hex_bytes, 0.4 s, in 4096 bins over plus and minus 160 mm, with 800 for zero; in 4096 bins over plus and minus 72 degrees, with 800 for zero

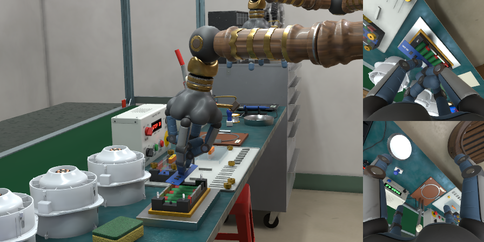R 295 151 1984, 0 100 0, -32 0 -95, 195, tips 0 -110 179, 109 0 179, 0 109 179, -109 0 179. L -2 313 1138, -21 98 7, 93 22 -29, 0, tips 0 -14 154, 17 0 181, 0 25 113, -16 0 181. Base. Camera 426, -1 18 98, 100 3 0

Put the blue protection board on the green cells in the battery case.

7FC8028028008008000008008008008008008008008008008008008007378359118177FC803FFF800800800800800800800800800800800800800800800
